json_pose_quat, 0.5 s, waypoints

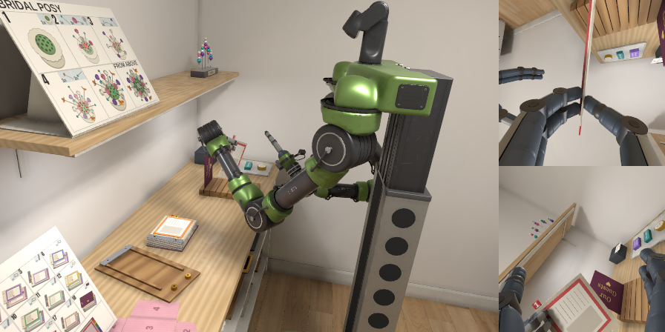R 317 -355 292, 59 -79 16, -35 -43 -83, 126, tips 0 -81 143, 12 79 143, -12 80 143. L 487 -289 304, -39 -79 -48, 88 -47 6, 0, tips 0 8 145, 12 -8 146, -12 -7 146. Base. Camera 155 1094 760, 17 -92 -36, -98 -20 6
{"right": {"position": [0.317, -0.355, 0.292], "rotation": [0.028, -0.367, 0.533, -0.762], "gripper": 0.126, "thumb": [0.000, -0.081, 0.143], "index": [0.012, 0.079, 0.143], "middle": [-0.012, 0.080, 0.143]}, "left": {"position": [0.487, -0.289, 0.304], "rotation": [0.285, 0.744, 0.429, -0.425], "gripper": 0.000, "thumb": [0.000, 0.008, 0.145], "index": [0.012, -0.008, 0.146], "middle": [-0.012, -0.007, 0.146]}, "base": [0.000, 0.000, 0.000]}

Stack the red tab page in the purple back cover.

{"right": {"position": [0.367, -0.315, 0.290], "rotation": [0.026, -0.405, 0.512, -0.757], "index": [0.012, 0.080, 0.144]}, "left": {"position": [0.467, -0.297, 0.362], "rotation": [0.139, 0.851, 0.352, -0.364], "thumb": [0.000, -0.015, 0.131], "index": [0.012, 0.012, 0.136], "middle": [-0.012, 0.012, 0.136]}}
